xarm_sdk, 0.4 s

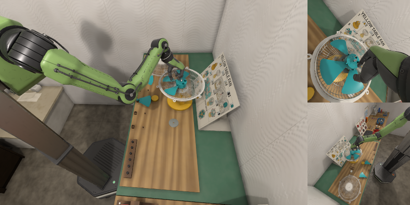R 521 -444 243, -23 -2 -97, 60 -79 -12, 15, tips 15 26 124, 15 68 125, 6 43 74, -10 40 66. Base. Camera -92 -714 887, 50 36 -79, 51 -86 -7
arm.set_servo_cartesian([521.4, -444.3, 243.2, -172.7, 11.5, 38.6])
arm.set_gripper_position(130)
arm.move_thumb(14.8, 25.9, 124.1)
arm.move_index(15.2, 68.0, 125.4)
arm.move_middle(6.3, 43.2, 73.8)
arm.move_ring(-9.8, 39.8, 65.9)
base.move(0.0, 0.0, 0.0)

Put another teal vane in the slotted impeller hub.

arm.set_servo_cartesian([521.9, -442.9, 243.0, -172.7, 11.5, 38.6])
arm.set_gripper_position(127)
arm.move_thumb(14.7, 26.0, 124.1)
arm.move_index(14.7, 67.2, 125.6)
arm.move_middle(6.2, 43.2, 73.5)
arm.move_ring(-9.8, 39.8, 66.0)
base.move(0.0, 0.0, 4.1)
